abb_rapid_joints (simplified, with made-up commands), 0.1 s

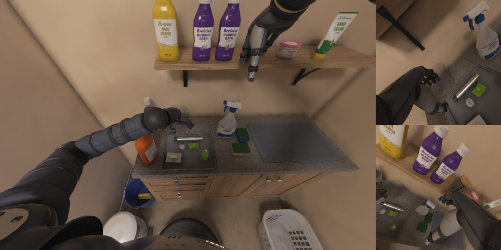R joints 122 34 -82 103 88 -96 68, 500 -99 1376, 0 0 -100, 100 0 0, 96, tips 15 -12 123, 21 106 124, 4 106 125, -13 107 122, -28 104 102. L joints 49 39 -56 125 23 -90 59, 523 126 1078, 19 1 -98, -98 8 -19, 61, tips 15 -8 124, 21 -84 126, 4 -85 125, -12 -85 122, -27 -87 109. Torso joints 809. Base. Head 8 47. Camera 129 12 1520, 67 10 -74, 14 -99 0
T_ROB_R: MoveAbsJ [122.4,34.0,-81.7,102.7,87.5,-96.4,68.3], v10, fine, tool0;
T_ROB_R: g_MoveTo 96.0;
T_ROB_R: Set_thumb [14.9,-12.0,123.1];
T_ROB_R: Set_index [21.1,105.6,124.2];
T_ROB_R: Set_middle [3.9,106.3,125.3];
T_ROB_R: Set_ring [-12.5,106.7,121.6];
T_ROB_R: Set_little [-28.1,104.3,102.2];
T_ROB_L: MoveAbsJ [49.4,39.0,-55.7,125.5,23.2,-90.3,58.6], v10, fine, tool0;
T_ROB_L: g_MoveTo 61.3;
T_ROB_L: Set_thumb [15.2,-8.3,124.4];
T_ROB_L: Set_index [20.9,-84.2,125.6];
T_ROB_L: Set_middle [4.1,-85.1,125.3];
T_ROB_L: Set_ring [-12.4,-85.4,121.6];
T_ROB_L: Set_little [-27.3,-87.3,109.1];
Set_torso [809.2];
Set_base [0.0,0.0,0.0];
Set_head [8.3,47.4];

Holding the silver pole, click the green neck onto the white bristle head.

T_ROB_L: MoveAbsJ [46.3,32.6,-60.7,120.2,7.1,-90.6,66.1], v300, fine, tool0;
T_ROB_L: g_MoveTo 42.9;
T_ROB_L: Set_thumb [16.2,-24.3,123.4];
T_ROB_L: Set_index [20.9,-77.4,125.6];
T_ROB_L: Set_middle [4.1,-82.1,125.3];
T_ROB_L: Set_ring [-12.4,-80.4,121.6];
T_ROB_L: Set_little [-27.3,-82.3,109.1];
Set_base [-0.1,0.0,0.0];
